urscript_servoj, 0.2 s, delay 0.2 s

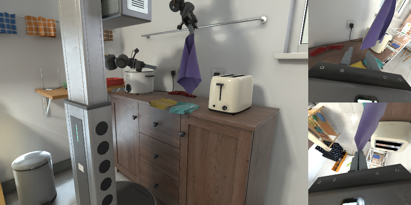R joints 118 -11 -147 82 -80 59 57, 471 -188 1228, -46 -46 -76, 87 -8 -48, 2. L joints 19 38 -88 119 34 -18 22, 386 30 1032, 66 -72 -21, -74 -68 0, 40. Torso joints 943. Base. Camera -528 -755 1080, 74 64 -23, 65 -76 -1
servoj([2.0532, -0.1898, -2.5580, 1.4249, -1.3943, 1.0284, 0.9980]) # right
rq_move(251) # right
servoj([0.3356, 0.6599, -1.5407, 2.0811, 0.5921, -0.3124, 0.3802]) # left
rq_move(163) # left
set_torso([0.943])
set_base([0.000, 0.000, 0.0000])

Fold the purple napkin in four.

servoj([2.0530, -0.1902, -2.5588, 1.4245, -1.3945, 1.0295, 0.9967]) # right
rq_move(255) # right
set_base([0.000, 0.000, 0.0001])
